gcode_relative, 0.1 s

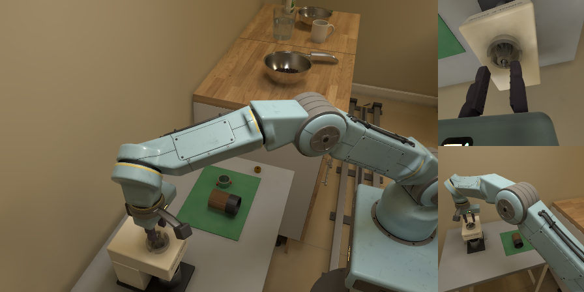R 617 377 211, 0 1 -100, 5 100 1, 29. Base. Camera 340 717 813, 27 -71 -65, -94 -35 0

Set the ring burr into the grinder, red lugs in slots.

G91 G1 X-1.7 Y-17.0 Z6.8 A0.0 B-0.1 C1.6 S57.3
